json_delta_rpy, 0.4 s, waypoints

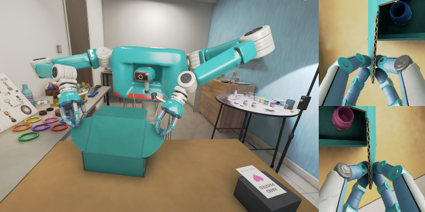R 471 -182 165, 41 44 -80, 79 -60 8, 7, tips 0 -11 124, 9 0 125, 0 9 125, -11 0 124. L 452 135 165, 46 -38 -80, -71 -70 -8, 11, tips 0 12 123, 10 0 124, 0 -13 123, -13 0 123. Base. Camera 919 182 425, -94 -11 -32, -14 99 6

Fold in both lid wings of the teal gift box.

{"right": {"position": {"x": -2.8, "y": 2.5, "z": -0.1}, "rotation": {"roll": 4.7, "pitch": 12.1, "yaw": -13.3}, "grip": 0.00, "thumb": {"thumb_x": 0.0, "thumb_y": 12.2, "thumb_z": -7.3}, "index": {"index_x": -16.7, "index_y": 0.0, "index_z": -11.6}, "middle": {"middle_x": 0.0, "middle_y": -18.2, "middle_z": -11.3}, "ring": {"ring_x": 16.1, "ring_y": 0.0, "ring_z": -10.5}}, "left": {"position": {"x": -3.3, "y": -2.8, "z": -0.8}, "rotation": {"roll": -6.5, "pitch": 11.4, "yaw": 13.1}, "grip": 0.00, "thumb": {"thumb_x": 0.0, "thumb_y": 0.2, "thumb_z": 0.2}, "index": {"index_x": -2.5, "index_y": 0.0, "index_z": -0.3}, "middle": {"middle_x": 0.0, "middle_y": 2.1, "middle_z": -0.1}, "ring": {"ring_x": 8.5, "ring_y": 0.0, "ring_z": 0.2}}, "base": {"forward": 0.1, "left": 0.1, "turn_left": -0.1}}
